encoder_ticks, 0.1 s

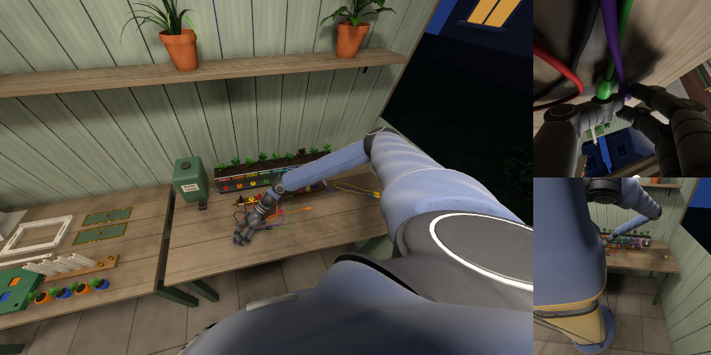R joints 64 47 -112 104 -22 20 -32, 520 -40 863, -23 79 -57, -94 -2 35, 0, tips 0 -8 173, 15 19 178, -15 2 173. Torso joints 923. Base. Camera 128 -38 1736, 61 -26 -75, -40 -92 0
2778,2580,772,3234,1792,2271,1690,0,0,-8,173,15,19,178,-15,2,173,923,0,0,2048

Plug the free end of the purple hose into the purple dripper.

2781,2583,772,3242,1788,2263,1689,0,0,10,163,15,-11,165,-15,-7,169,923,0,0,2048
